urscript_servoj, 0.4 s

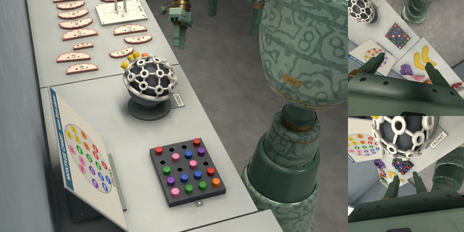R joints 35 116 -105 123 25 28 -59, 174 -437 1059, 55 43 -71, -75 -13 -65, 37. L joints 130 -6 -102 63 -88 116 -152, 405 -74 1413, 0 0 -100, 0 100 0, 110. Torso joints 509. Base. Camera 1180 427 1959, -55 -48 -69, -67 74 2
servoj([0.6163, 2.0293, -1.8412, 2.1408, 0.4382, 0.4945, -1.0369]) # right
rq_move(170) # right
servoj([2.2742, -0.1063, -1.7745, 1.1030, -1.5300, 2.0313, -2.6513]) # left
rq_move(0) # left
set_torso([0.509])
set_base([0.000, 0.000, 0.0000])

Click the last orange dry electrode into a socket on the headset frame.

servoj([0.8341, 1.9752, -1.9125, 2.3143, 0.5489, 0.0758, -1.1425]) # right
set_base([0.000, 0.000, 0.0004])
